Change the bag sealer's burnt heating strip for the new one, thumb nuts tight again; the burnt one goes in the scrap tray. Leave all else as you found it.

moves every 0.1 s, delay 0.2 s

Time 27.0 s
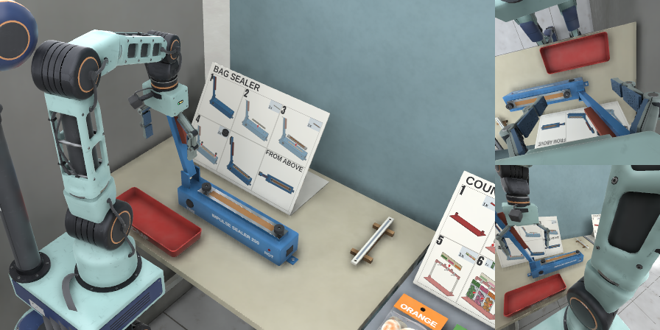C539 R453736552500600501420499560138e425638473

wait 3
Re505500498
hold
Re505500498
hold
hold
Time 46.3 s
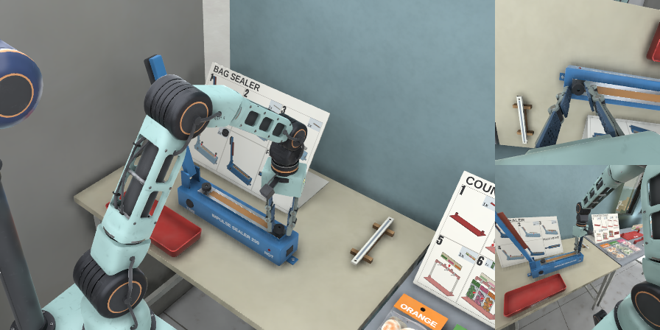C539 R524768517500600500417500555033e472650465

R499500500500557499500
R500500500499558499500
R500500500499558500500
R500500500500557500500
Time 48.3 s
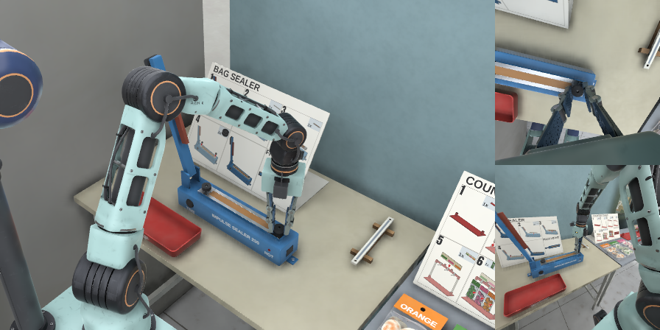C539 R523768517500600500600500496025e462651477

R502499499500442500500
R502499499501442500500
R502499499501442501500
R503499500500442500500
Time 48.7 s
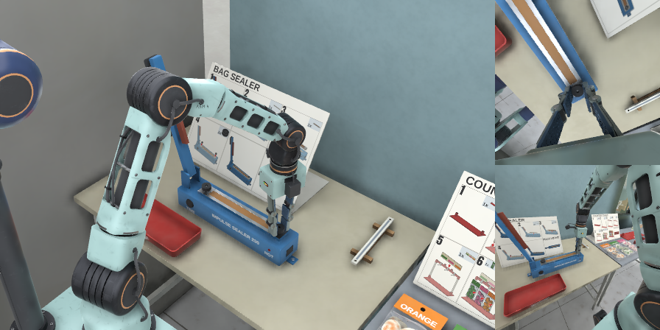C539 R523768517500600500569500572025e465650472

R503499500500441500500
R503498500501442500500
R503498500501441500500
R502498500501441500500
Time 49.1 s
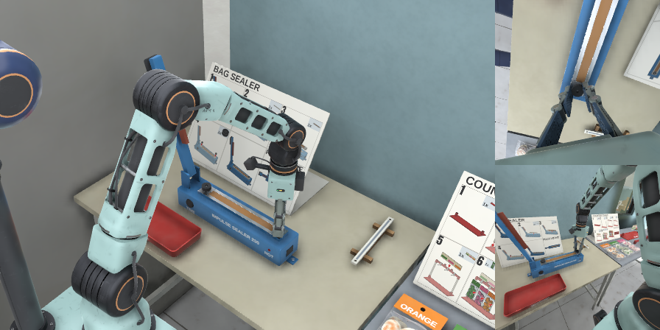C539 R523769517499600500490500600024e469650468

R502498501501441500500
R502498501501441500500
R502498501501441500500
R502498501501442500500
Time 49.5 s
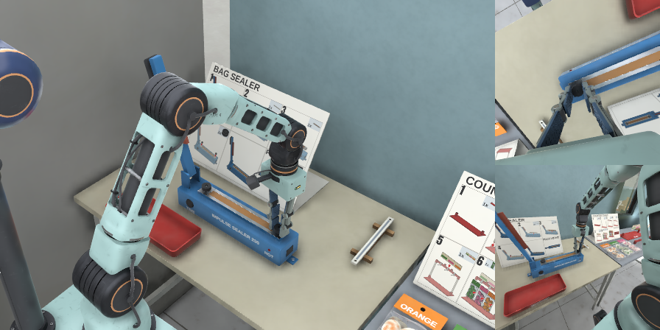C539 R523769517499600499418500557024e472650465

R502498501501441500500
R502498501501442501500
R502498501501443501500
R502497501501442501500
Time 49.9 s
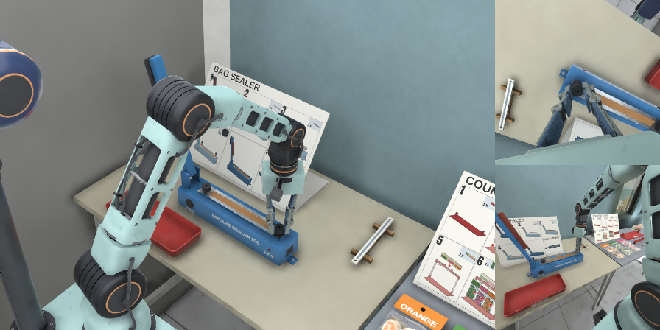C539 R523769517500600499403500474024e476650462

R502497500501441501500
R502497500501442501500
R502497500501442501500
R502497500500441500500
